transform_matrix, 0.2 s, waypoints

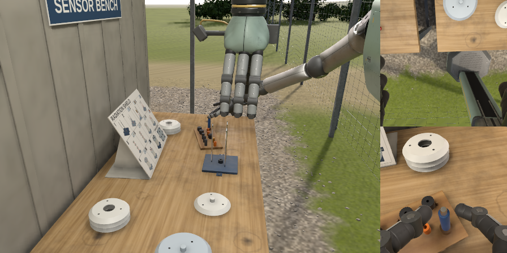R 696 -604 102, 84 -1 -54, -1 -100 0, 26, tips 0 -23 144, 23 102 129, 0 21 146, -23 102 129. L 448 351 496, 0 0 -100, 0 -100 0, 126, tips 0 76 145, 23 -74 147, 0 -74 147, -23 -74 147. Base. Camera 397 915 660, 25 -89 -38, -96 -27 0
right matrix: 0.540 -0.011 0.842 0.696 -0.003 -1.000 -0.012 -0.604 0.842 0.004 -0.540 0.102; gripper: 0.026; thumb: 0.000 -0.023 0.144; index: 0.023 0.102 0.129; middle: 0.000 0.021 0.146; ring: -0.023 0.102 0.129
left matrix: 1.000 -0.001 -0.001 0.448 -0.001 -1.000 -0.004 0.351 -0.001 0.004 -1.000 0.496; gripper: 0.126; thumb: 0.000 0.076 0.145; index: 0.023 -0.074 0.147; middle: 0.000 -0.074 0.147; ring: -0.023 -0.074 0.147
base: 0.000 0.000 0.000

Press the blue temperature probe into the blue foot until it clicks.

right matrix: 0.539 -0.012 0.842 0.697 -0.003 -1.000 -0.013 -0.604 0.842 0.005 -0.539 0.091; thumb: 0.000 -0.023 0.145
left matrix: 1.000 -0.001 -0.001 0.447 -0.001 -1.000 -0.004 0.351 -0.001 0.004 -1.000 0.496
